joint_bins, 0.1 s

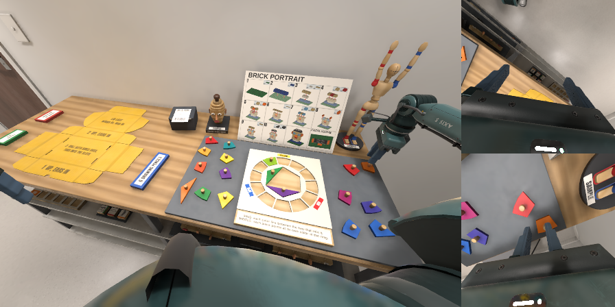R joints 54 76 -59 61 -94 82 -67, 409 -628 78, 0 1 -100, 77 -64 -1, 28. L joints 114 80 -103 114 -82 98 -146, 375 383 242, 0 0 -100, 0 100 0, 110. Torso joints 405. Base. Camera 108 -20 535, 69 -17 -71, -24 -97 0

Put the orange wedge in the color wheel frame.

130 124 128 118 126 129 117 66 128 128 128 128 128 128 128 255 128 128 128 128
